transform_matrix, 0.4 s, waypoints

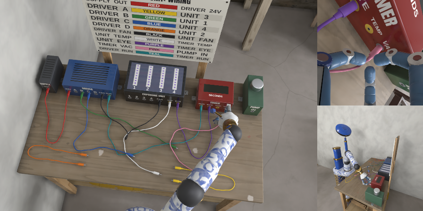R 682 -307 59, 66 -1 -75, 36 -87 33, 15, tips 0 -16 133, 13 8 132, -14 8 133. Base. Camera 46 -51 1478, 41 4 -91, 12 -99 0
matrix: 0.654 0.361 0.664 0.682 0.487 -0.873 -0.006 -0.307 0.578 0.328 -0.747 0.059; gripper: 0.015; thumb: 0.000 -0.016 0.133; index: 0.013 0.008 0.132; middle: -0.014 0.008 0.133
base: 0.000 0.000 0.000

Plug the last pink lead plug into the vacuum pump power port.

matrix: 0.655 0.362 0.663 0.651 0.487 -0.873 -0.005 -0.307 0.577 0.326 -0.749 0.094; gripper: 0.020; thumb: 0.000 -0.018 0.133; index: 0.016 0.009 0.133; middle: -0.016 0.009 0.133
